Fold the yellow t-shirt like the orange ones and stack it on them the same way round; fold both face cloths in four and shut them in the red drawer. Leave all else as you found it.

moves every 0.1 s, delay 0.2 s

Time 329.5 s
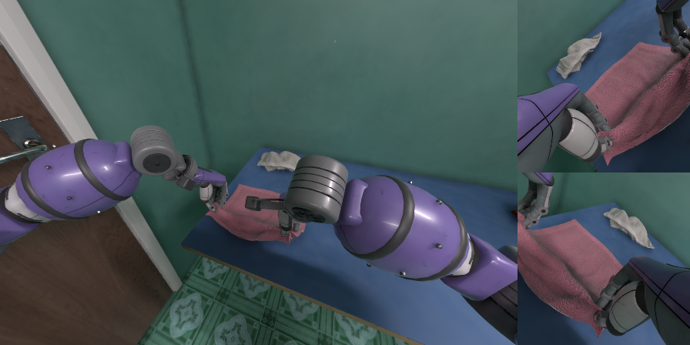C536 R517586314496599488511512599004t516541623i520560625m504561624r487557622e584561271 L472586332495599488441487420000t516456622i521440625m504441624r488444622e396555282 E514536

R502466505496500502500e506462507 L502466505496500502500
R502465504496500502500e502463506 L502466505496500502500
R501467504496500502500e501466504 L502467504496500502500
R501467504496500502500e501464502 L501467503496500502500
R501466503496500501500e500465501 L501466502496500501500
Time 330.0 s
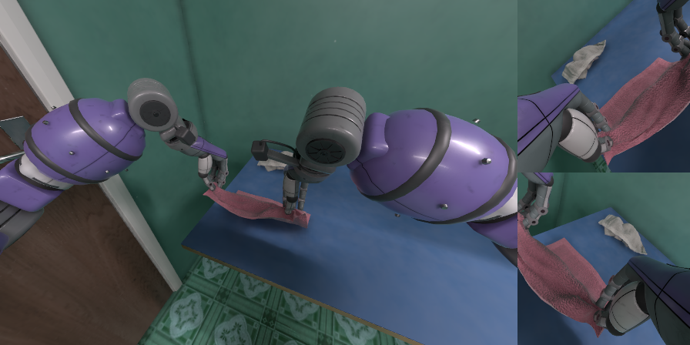C536 R518570316493598482511519598004t516541623i520560625m504561624r487557622e586541274 L473570334492598481441481422000t516456622i521441625m504441624r488444622e403550291 E514536

R501467501496500501500e498474501 L501467501497500501500
R500469499497500501500e497474500 L500469500497500501500
R499474498498500501500e499475498 L499474498497500501500e507482507
R499480498498500501500e499481498 L499481498498500501500e502482503
R499486498 L499487498e500486501
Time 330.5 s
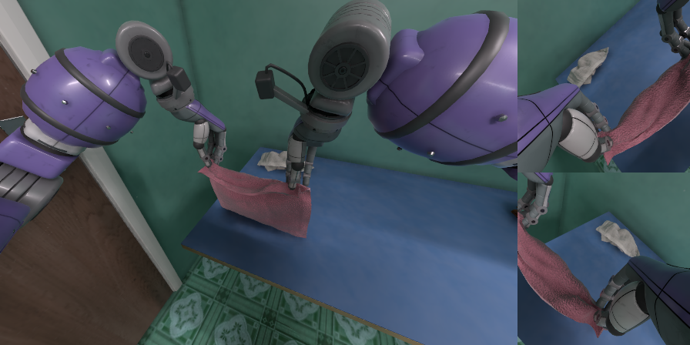C536 R518552316490596476510525596004t516541623i520560625m504561624r487557622e586525274 L473552334490596475442474423000t516456622i521441625m504441624r488444622e409542297 E514536

R500493499 L500493499
hold
L500500500
R500500500
hold
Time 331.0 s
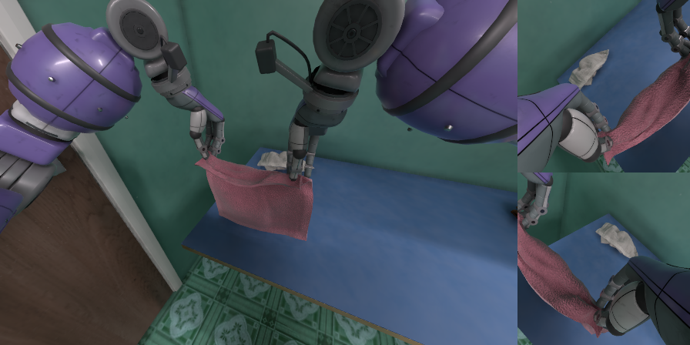C536 R518550315490596475510526596004t516541623i520560625m504560624r487557622e585523274 L473550334490596475442474423000t516456622i521441625m504441624r488444622e409538297 E514536

hold
hold
hold
hold
hold
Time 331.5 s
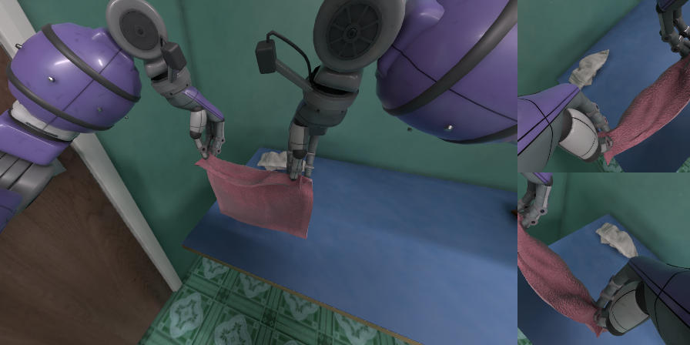C536 R518550315490596475510526596004t516541623i520560625m504560624r487557622e585523274 L473550334490596475442474423000t516456622i521441625m504441624r488444622e409538297 E514536

hold
hold
hold
hold
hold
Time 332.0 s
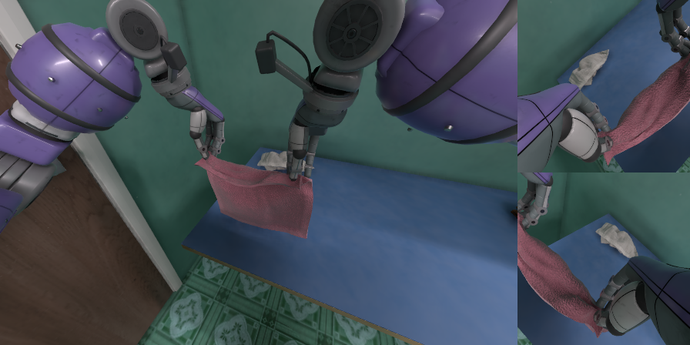C536 R518550315490596475510526596004t516541623i520560625m504560624r487557622e585523274 L473550334490596475442474423000t516456622i521441625m504441624r488444622e409538297 E514536

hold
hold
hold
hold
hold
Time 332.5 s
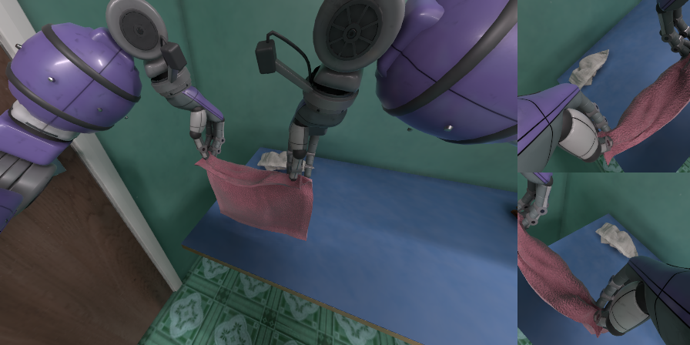C536 R518550315490596475510526596004t516541623i520560625m504560624r487557622e585523274 L473550334490596475442474423000t516456622i521441625m504441624r488444622e409538297 E514536

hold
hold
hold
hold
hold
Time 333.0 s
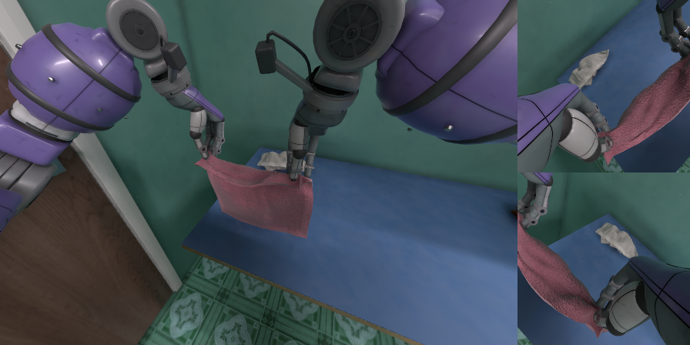C536 R518550315490596475510526596004t516541623i520560625m504560624r487557622e585523274 L473550334490596475442474423000t516456622i521441625m504441624r488444622e409538297 E514536

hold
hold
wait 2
R501502503 L501502503
R502504505 L502504505
R503506509 L504506509
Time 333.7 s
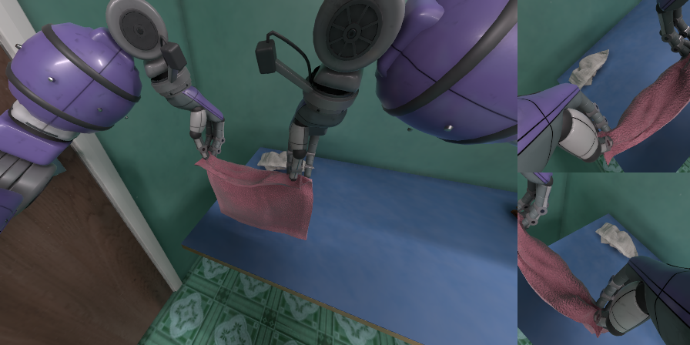C536 R518550315490596475510526596004t516541623i520560625m504560624r487557622e585523274 L473550334490596475442474423000t516456622i521441625m504441624r488444622e409538297 E514536

R505508511 L504508511
R506510514 L505510514
R506511516 L506511516
R506512517 L507512517
R507512516 L506512517
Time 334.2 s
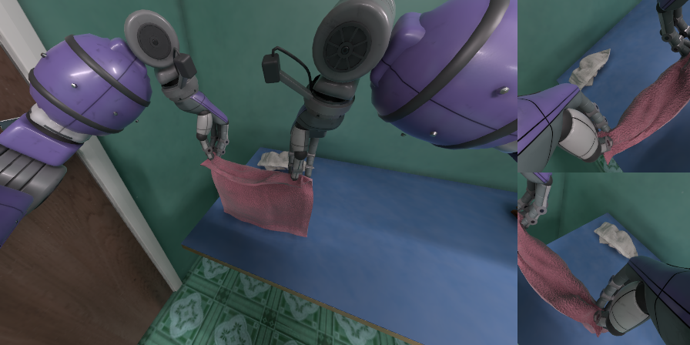C536 R520554321490596475510526596004t516541623i520560625m504560624r487557622e585526275 L475554340490596474442474423000t516456622i521441625m504441624r488444622e413540299 E514536

R507511517 L507512516
R507512517 L507511516
R506512516 L507511516
R506512516 L506512517
R506512516 L506513516
